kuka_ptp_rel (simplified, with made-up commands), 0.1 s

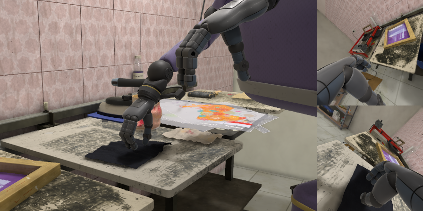R joints -18 54 -19 98 48 -23 -4, 321 -386 41, 2 1 -100, 93 37 3, 33, tips 17 16 105, 26 65 106, 7 65 106. L joints 44 10 -75 119 8 -111 78, 349 -10 252, 0 0 -100, -100 0 0, 83, tips 17 11 104, 26 -92 107, 7 -92 107. Torso joints 484. Camera 640 399 299, -43 -89 -19, -90 43 0

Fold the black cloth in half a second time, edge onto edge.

R: PTP_REL {A1 4.18, A2 0.96, A3 -4.05, A4 -1.92, A5 4.58, A6 0.39, A7 -3.94}
R: GRIP(29.8)
R: SET_thumb({thumb_x -0.1, thumb_y 1.4, thumb_z -0.3})
R: SET_middle({middle_x 0.0, middle_y 1.7, middle_z -0.5})
